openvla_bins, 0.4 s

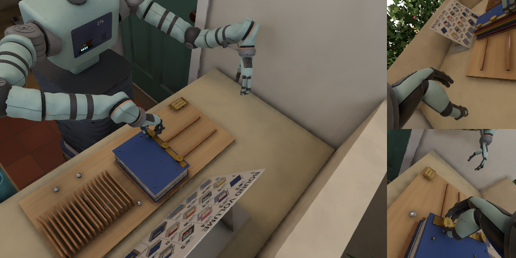R -146 13 941, -11 62 78, 91 -25 33, 16, tips 9 24 104, 20 53 105, 6 53 105. L 182 -168 1039, -10 62 78, -19 -78 59, 60, tips 13 -3 104, 18 -76 105, 4 -76 105. Base. Camera 858, 10 -61 -78

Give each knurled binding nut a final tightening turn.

128 128 128 123 163 172 1 129 133 126 128 125 128 128 125 127 128 128 128 128 128 128 189 128 128 128 128 128 128 128 128 128 128 128 128
